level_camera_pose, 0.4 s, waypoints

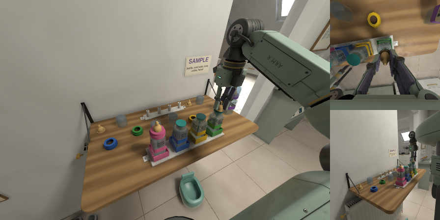R 231 244 391, 0 100 0, 96 0 27, 23. Base. Camera 406, 0 57 82, 100 0 0
R558561348500600500596500527023 B500500500

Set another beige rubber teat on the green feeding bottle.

R558562348500600500596500527040
